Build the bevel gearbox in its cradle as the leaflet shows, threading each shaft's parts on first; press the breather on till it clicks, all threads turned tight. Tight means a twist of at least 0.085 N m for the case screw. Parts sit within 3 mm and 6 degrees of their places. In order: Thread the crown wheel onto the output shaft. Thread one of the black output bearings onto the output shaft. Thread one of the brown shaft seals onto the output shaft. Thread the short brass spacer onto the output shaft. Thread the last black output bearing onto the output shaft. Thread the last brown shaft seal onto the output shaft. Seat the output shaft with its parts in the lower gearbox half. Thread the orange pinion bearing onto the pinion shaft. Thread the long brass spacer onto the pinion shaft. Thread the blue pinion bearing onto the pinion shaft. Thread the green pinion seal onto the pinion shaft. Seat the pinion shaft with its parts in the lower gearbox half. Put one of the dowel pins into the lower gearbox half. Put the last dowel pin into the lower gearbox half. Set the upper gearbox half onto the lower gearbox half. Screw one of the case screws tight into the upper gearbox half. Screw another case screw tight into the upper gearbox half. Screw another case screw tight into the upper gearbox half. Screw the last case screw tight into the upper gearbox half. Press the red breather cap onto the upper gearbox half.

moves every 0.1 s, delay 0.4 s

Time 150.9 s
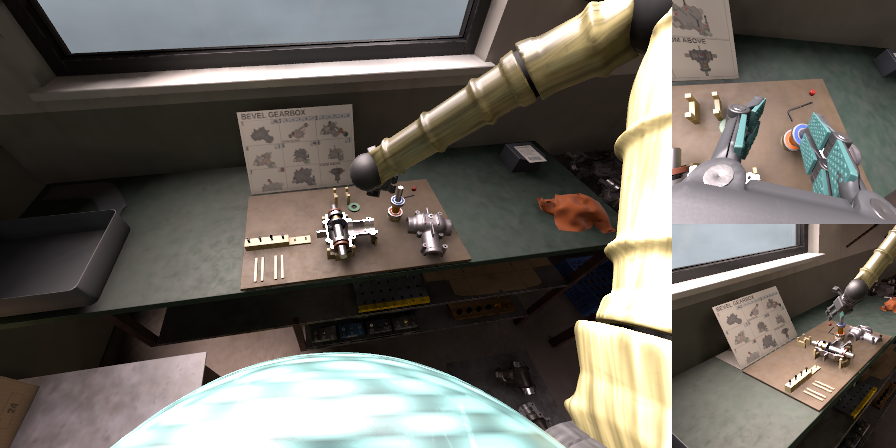C549 R535638414526571566596491472057e598515342 E498549

R484540511499467506500
R486539508501468506500
R490533506503474505500
R494524504503482504500
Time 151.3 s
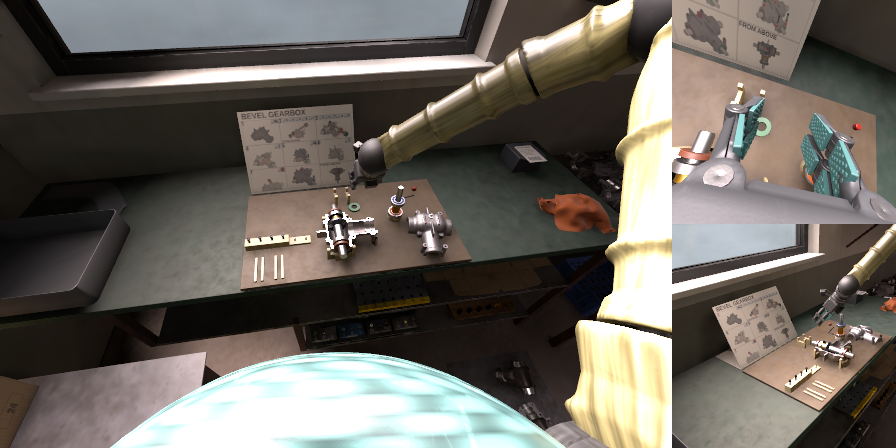C549 R523646423493580559598494519060e601518342 E498549

R497513501502490503500
hold
hold
hold
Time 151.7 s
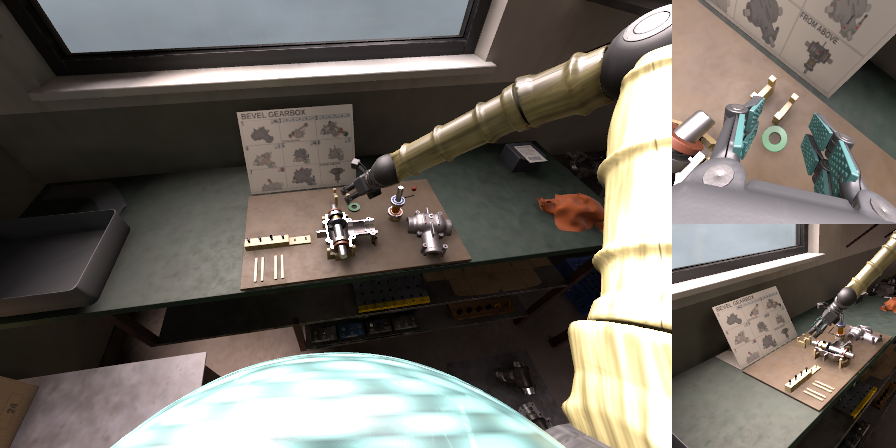C549 R517662427465578552582499557060e607532346 E498549

hold
hold
R500500501
R500499501
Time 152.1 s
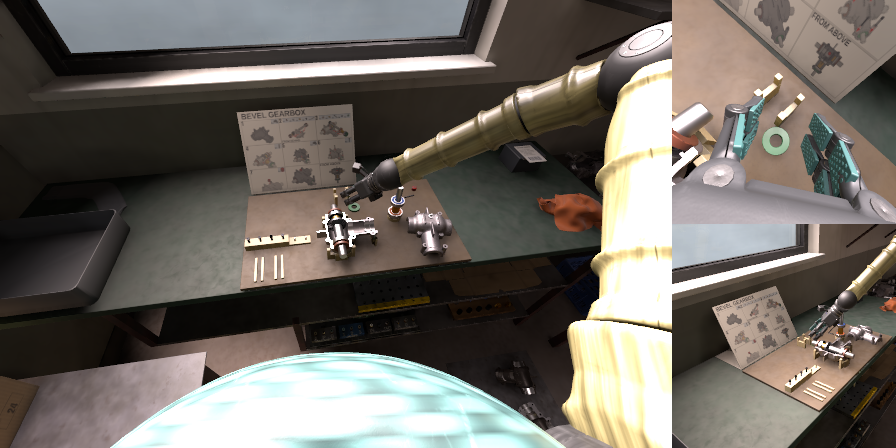C549 R517664427460577551578500562060e609537347 E498549

hold
hold
hold
R500506499
